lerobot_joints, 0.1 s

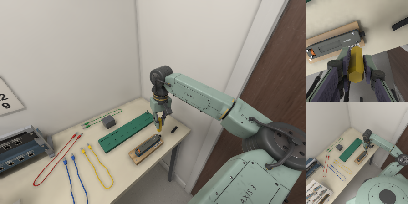R joints 83 104 -74 111 -71 100 -152, 620 -181 160, 0 0 -100, 8 -100 0, 20. Torso joints 618. Base. Camera 240 -27 566, 79 -25 -57, -30 -95 0
{"j1.pos": 82.7, "j2.pos": 103.9, "j3.pos": -73.5, "j4.pos": 111.1, "j5.pos": -70.9, "j6.pos": 100.0, "j7.pos": -152.3, "grip.pos": 17, "t1.pos": 618.4, "forward.pos": 0.0, "left.pos": 0.0, "turn_left.pos": 0.0}

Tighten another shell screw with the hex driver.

{"j1.pos": 83.3, "j2.pos": 105.9, "j3.pos": -75.2, "j4.pos": 111.3, "j5.pos": -69.7, "j6.pos": 97.6, "j7.pos": -139.8, "grip.pos": 0, "t1.pos": 618.0, "forward.pos": 0.0, "left.pos": 0.0, "turn_left.pos": 0.0}
